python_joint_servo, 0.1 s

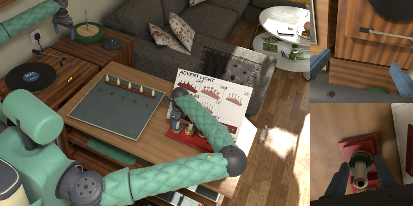R joints 108 53 -113 108 -83 79 -42, 748 -291 79, 1 0 -100, 100 8 1, 47. L joints 110 57 -97 76 98 -102 20, 859 545 291, 0 0 -100, 0 100 0, 110. Torso joints 495. Camera -399 -708 1361, 66 32 -69, 49 -87 6
right.servo_j([1.892, 0.932, -1.968, 1.892, -1.445, 1.376, -0.735])
right.gripper.move(0.047)
left.servo_j([1.927, 0.991, -1.694, 1.334, 1.717, -1.780, 0.346])
left.gripper.move(0.110)
torso.move(0.495)

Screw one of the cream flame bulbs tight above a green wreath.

right.servo_j([1.881, 0.850, -1.945, 1.863, -1.426, 1.376, -0.752])
right.gripper.move(0.035)
left.servo_j([1.927, 0.990, -1.694, 1.331, 1.717, -1.781, 0.345])
torso.move(0.494)
